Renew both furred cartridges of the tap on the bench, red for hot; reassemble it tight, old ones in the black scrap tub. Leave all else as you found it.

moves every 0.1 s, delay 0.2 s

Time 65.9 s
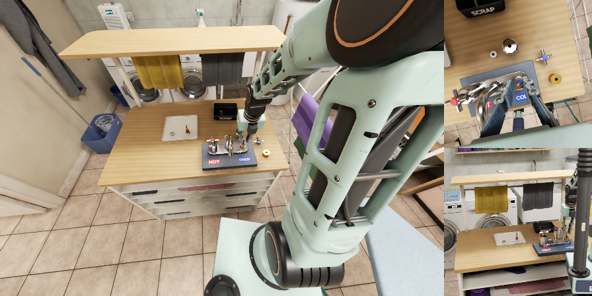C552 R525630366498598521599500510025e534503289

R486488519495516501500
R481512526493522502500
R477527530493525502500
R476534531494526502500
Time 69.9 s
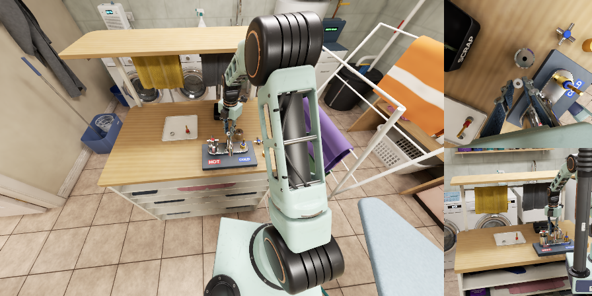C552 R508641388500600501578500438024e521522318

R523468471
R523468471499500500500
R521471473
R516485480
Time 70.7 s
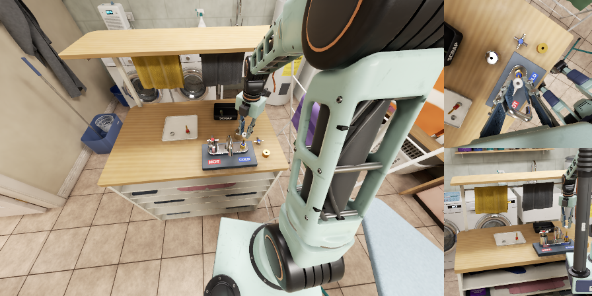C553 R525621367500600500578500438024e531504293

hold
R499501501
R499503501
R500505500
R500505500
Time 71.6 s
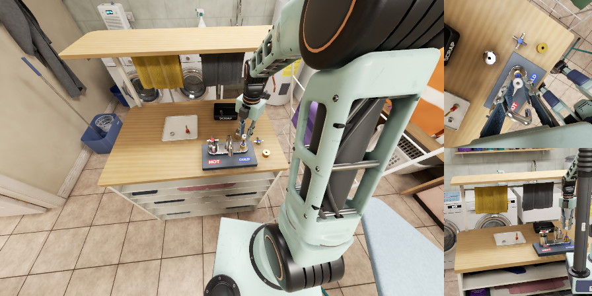C552 R525624367500600500578500438024e531505294

R500505500
R500506500
R500506500
R500505500
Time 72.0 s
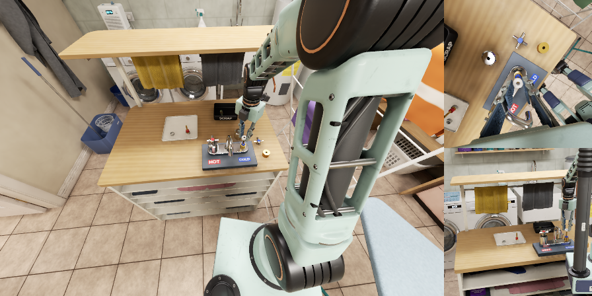C552 R525626367500600500578500438024e530506295

R500505500
R500506500
R500505500
R500505500
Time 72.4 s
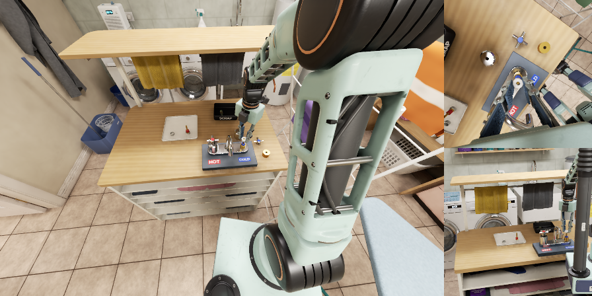C552 R525629367500600500578500438024e530506297

R500505500
R500506500
R500506500
R500505500
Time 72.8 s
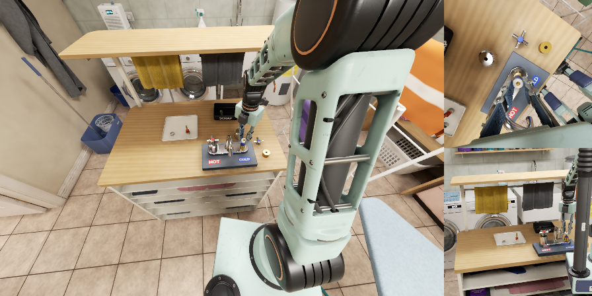C552 R525631367500600500578500438024e530507298

R500505500
R500505500
R500506500
R500506500
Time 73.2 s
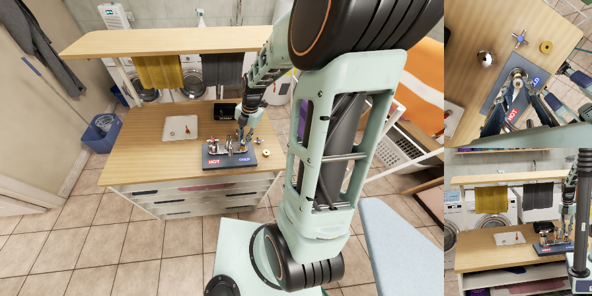C552 R525634367500600500578500438024e530508299

R500505500
R500505500
R500500500
hold
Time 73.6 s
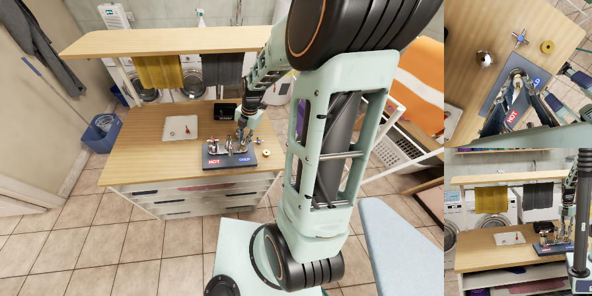C552 R525635367500600500578500438024e530508301

hold
hold
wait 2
R500500500500500500515
hold
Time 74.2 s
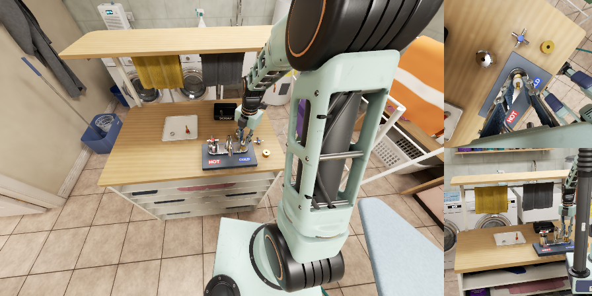C552 R525635367500600500578500438024e530508301

hold
hold
hold
hold
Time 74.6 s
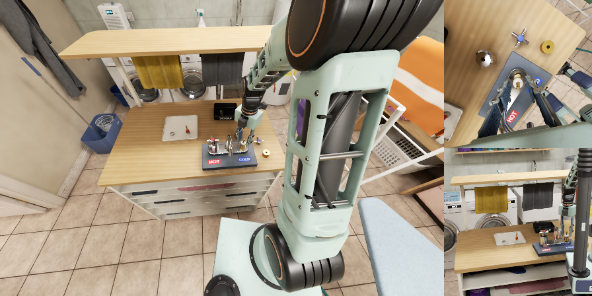C552 R525635367500600500578500438039e530508301

R500489500
R500476500
R501462500
R504459499500500500511
R518477497
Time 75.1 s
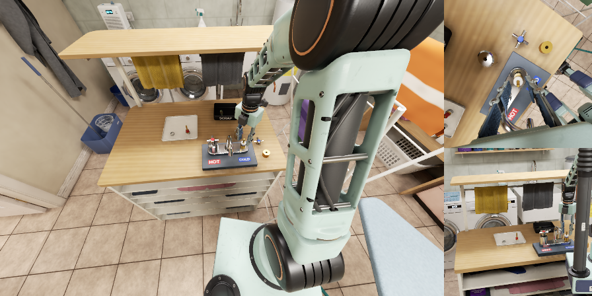C553 R525631367500600500578500438039e530507298

R533502495
R540522495
R540533494
R540536494
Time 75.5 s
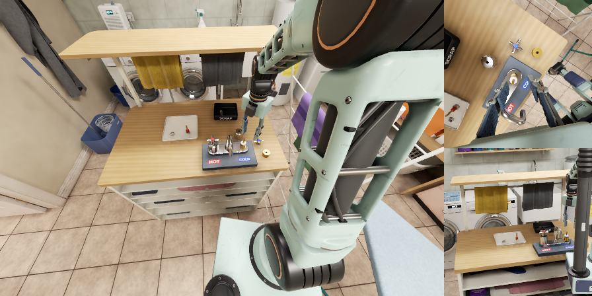C552 R532621366500600501578500438050e533504292

R538534494
R530527495
R522520496
R511511498
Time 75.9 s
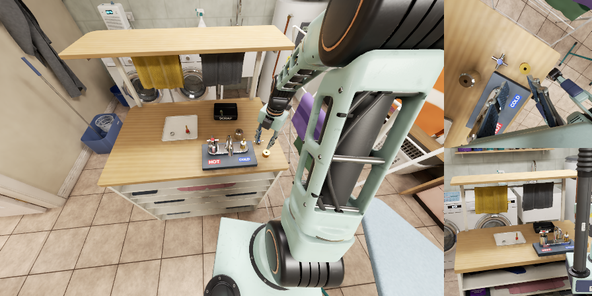C552 R549636363500600500578500438050e538507299

R504504499
hold
hold
R500506501
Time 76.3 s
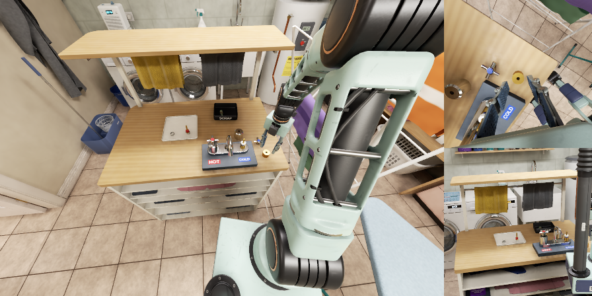C552 R555641362500600500578500438050e541509302

R500513501
R500519500
R500522500
R500521500
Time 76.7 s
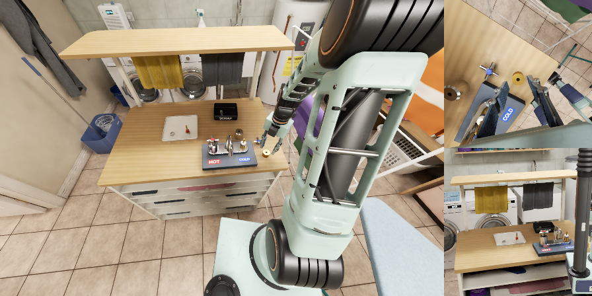C552 R555644363500600500578500438050e541510304

R500516500
R500508500
hold
R500500500
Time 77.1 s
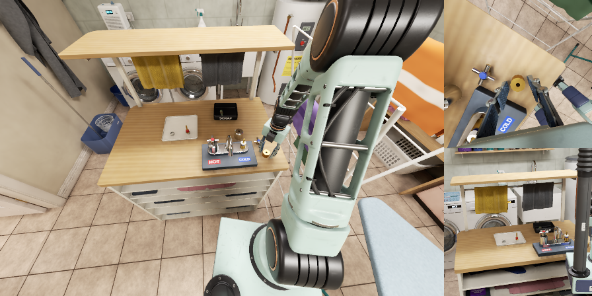C552 R555653362500600500578500438050e542514309

hold
R500500500500500500460
R500500500500500500460
R500500500500500500460
R500500500500500500460
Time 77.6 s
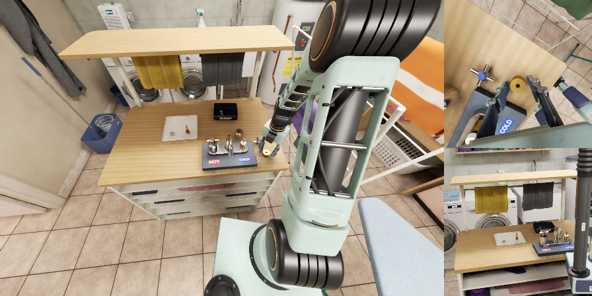C552 R555653363500600500578500438049e542514310

hold
hold
hold
hold
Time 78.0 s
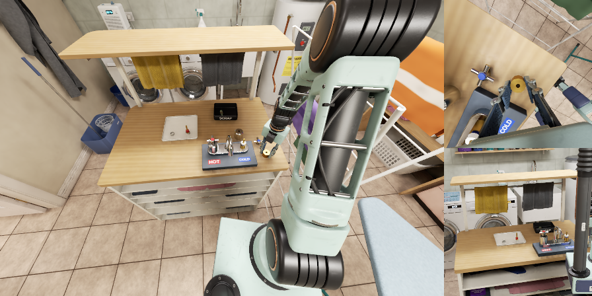C552 R555653363500600500578500438035e542514310

R499497500500489500500
R499494500500477500500
R500490500500464500500
R499488500500454500500
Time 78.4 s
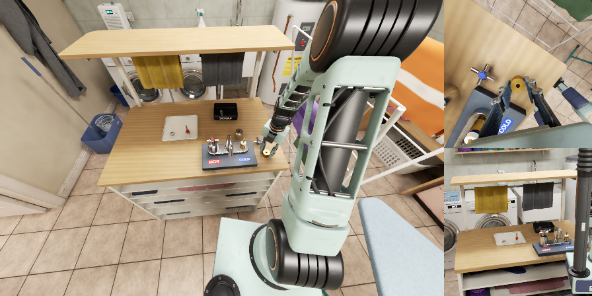C553 R555653363500600500582500443034e543514309

R497487500499449500500
R496487500499447500500
R493485501500448500500
R489482501500447500500
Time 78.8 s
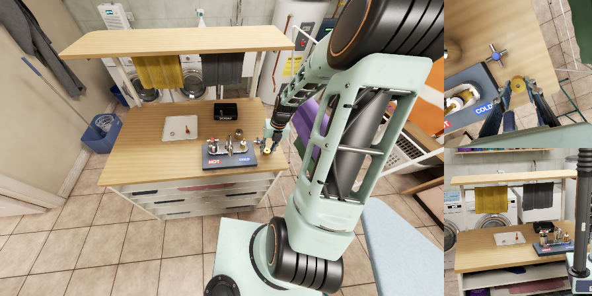C552 R555649362500600500600500494034e547512305

R484481500500447500500
R482482501500447500500
R481482501500446500500
R482482501499447500500
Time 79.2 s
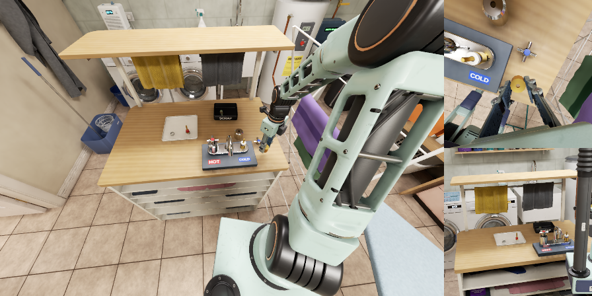C552 R551641363500600500575500566034e550509300

R482483501499448501500
R481483501500447501500
R481483501500447500500
R481483500500447500500
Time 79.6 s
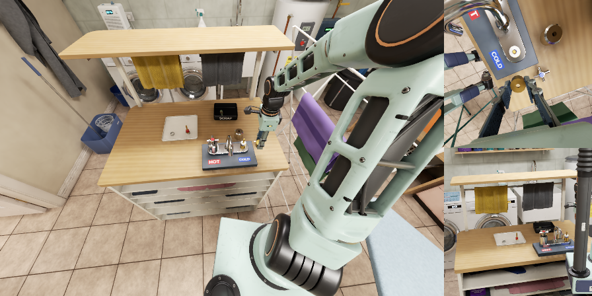C552 R542633363500600500494500600034e552507296

R481483501500447500500
R482482501500447501500
R482483500500448500500
R482483501500450500500
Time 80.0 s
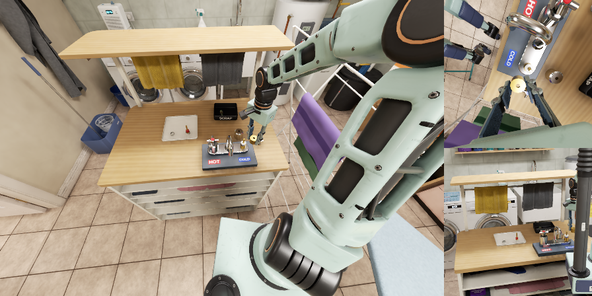C552 R534625363500600500424500565034e553506293

R485487501500459500500
R490491501499470500500
R495495500499484501500
R498498500500495501500
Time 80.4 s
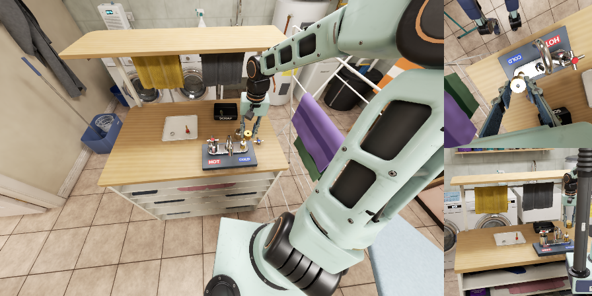C552 R527619364500600501400500506034e555506292

hold
hold
R499505506
R499512511
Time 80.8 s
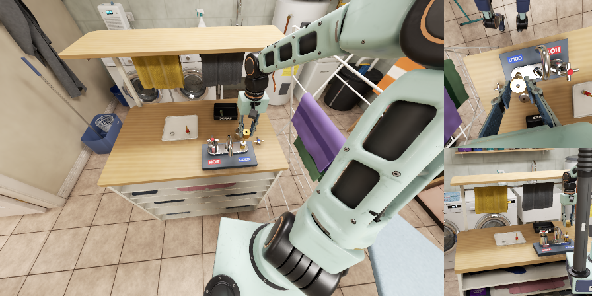C552 R525617364500600500401500485034e556506292

R499520509
R500525504
R500525500
R500520500
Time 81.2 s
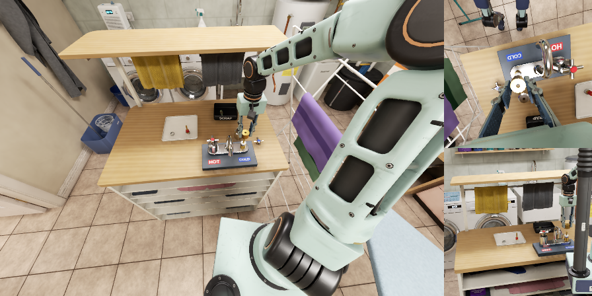C553 R525620366500600500401500485034e557509297

R499511500
hold
hold
hold
